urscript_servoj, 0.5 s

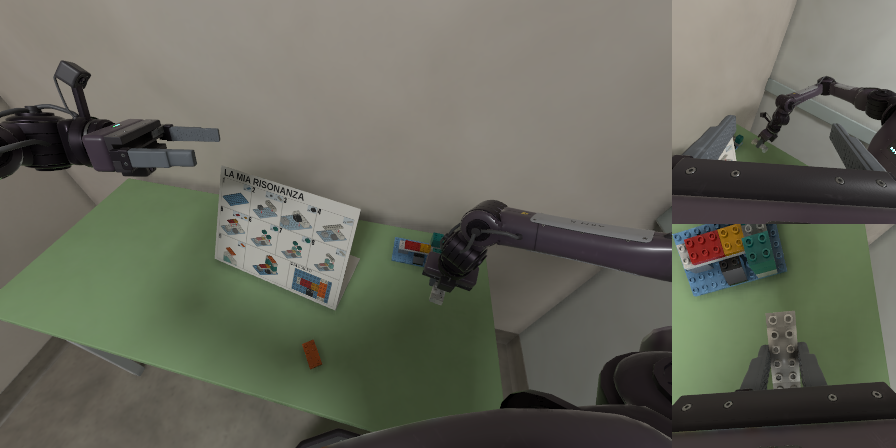R joints 56 74 -84 105 -61 -27 -25, 418 -388 94, 17 -14 -98, -64 -77 0, 30. L joints 82 51 -73 85 -34 66 -98, 536 69 517, -21 -98 -7, -94 18 30, 110. Torso joints 783. Base. Head -16 48. Camera 131 -23 752, 64 -18 -75, -28 -96 0
servoj([0.9821, 1.2926, -1.4679, 1.8341, -1.0587, -0.4720, -0.4307]) # right
rq_move(185) # right
servoj([1.4282, 0.8942, -1.2809, 1.4825, -0.6001, 1.1576, -1.7093]) # left
rq_move(0) # left
set_torso([0.783])
set_base([0.000, 0.000, 0.0000])
set_head([-0.2793, 0.8390])

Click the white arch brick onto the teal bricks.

servoj([1.1349, 1.0995, -1.4518, 1.3115, -1.0769, -0.2673, -0.8671]) # right
rq_move(255) # right
servoj([1.4269, 0.8960, -1.2799, 1.4853, -0.5996, 1.1572, -1.7093]) # left
set_base([0.000, 0.000, -0.0004])
